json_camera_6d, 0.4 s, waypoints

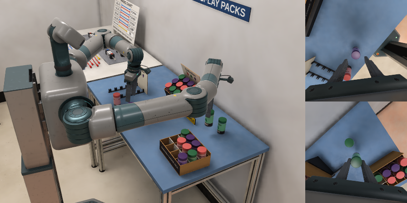R 289 54 1583, 1 85 53, -33 50 -80, 41. L -124 -29 1734, -13 82 56, -34 50 -80, 66. Base. Camera 1025, 0 -85 -53
{"right": {"position": [0.289, 0.054, 1.583], "rotation": [0.943, 0.171, -0.286, -0.333, 0.500, -0.799], "gripper": 0.041}, "left": {"position": [-0.124, -0.029, 1.734], "rotation": [0.932, 0.296, -0.209, -0.337, 0.496, -0.800], "gripper": 0.066}, "base": [0.000, 0.000, 0.000]}

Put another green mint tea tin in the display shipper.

{"right": {"position": [0.241, 0.050, 1.510], "rotation": [0.943, 0.172, -0.285, -0.333, 0.499, -0.800], "gripper": 0.031}, "left": {"position": [-0.123, -0.029, 1.734], "rotation": [0.932, 0.296, -0.210, -0.337, 0.496, -0.800], "gripper": 0.066}, "base": [0.000, 0.000, 0.000]}
